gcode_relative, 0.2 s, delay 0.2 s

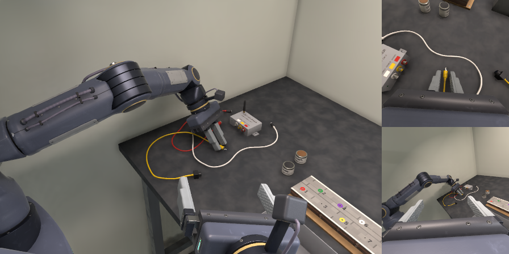R 394 -198 336, 37 91 -18, 88 -40 -25, 110. L 671 203 16, 22 -52 -83, -92 -39 0, 22. Camera 184 -469 706, 40 69 -60, 86 -51 -2

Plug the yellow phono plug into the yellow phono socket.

T2 G91 G1 X0.0 Y0.0 Z0.0 A0.0 B0.0 C0.0 S0.4
